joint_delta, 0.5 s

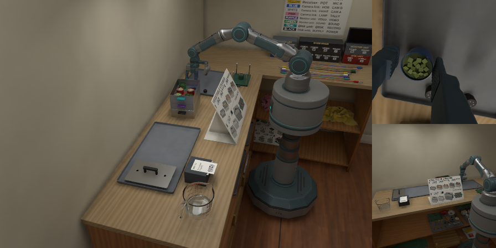R joints 9 64 60 0 56 -94, 740 -114 32, 0 0 -100, -100 8 0, 58. Torso joints 252. Base. Camera 161 1872 1116, 26 -78 -58, -96 -29 -3

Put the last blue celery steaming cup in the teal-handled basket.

R498501499495501501482 B500500500
